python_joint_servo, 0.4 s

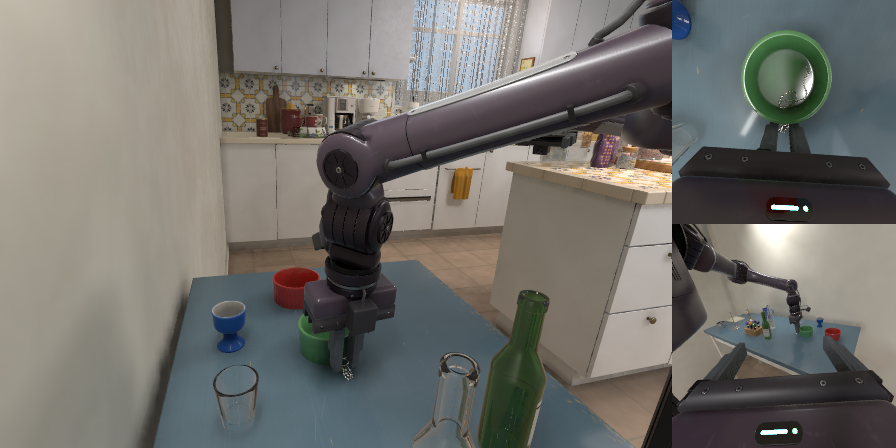R joints -37 46 18 143 -52 27 -141, 285 -66 294, 16 98 -11, 99 -16 -4, 110. L joints 42 71 -61 77 -65 -7 -127, 443 478 21, 7 -5 -100, -61 -80 0, 14. Torso joints 784. Camera 248 856 354, 47 -83 -31, -86 -50 3
right.servo_j([-0.654, 0.802, 0.309, 2.489, -0.908, 0.466, -2.458])
right.gripper.move(0.110)
left.servo_j([0.732, 1.236, -1.072, 1.348, -1.140, -0.121, -2.218])
left.gripper.move(0.014)
torso.move(0.784)

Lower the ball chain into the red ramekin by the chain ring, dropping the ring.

right.servo_j([-0.653, 0.803, 0.308, 2.488, -0.908, 0.465, -2.458])
left.servo_j([0.740, 1.258, -1.063, 1.375, -1.162, -0.116, -2.207])
left.gripper.move(0.011)
